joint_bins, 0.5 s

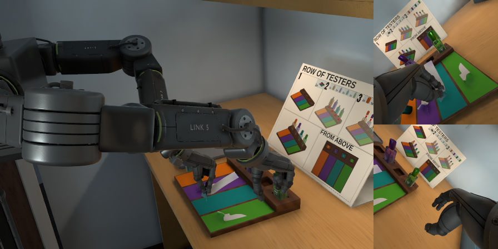R joints 105 57 -124 94 80 -33 27, 589 -289 164, 0 1 -100, 95 31 0, 39, tips 12 13 104, 20 65 105, 5 65 105, -8 33 55, -18 33 50. L joints 88 -1 -120 91 48 -71 121, 496 -81 65, 2 -7 -100, -98 -18 0, 0, tips 13 -31 105, 21 -39 105, 3 -37 104, -8 -36 47, -18 -35 43. Torso joints 752. Base. Camera 344 -901 604, 13 91 -39, 97 -19 -12

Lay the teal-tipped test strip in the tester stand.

128 128 128 128 128 128 128 123 128 128 128 128 128 128 128 128 128 128 128 128 128 128 128 116 124 130 117 123 122 132 0 128 128 128 128 128 128 128 128 128 128 128 128 128 128 128 128 128 128 128
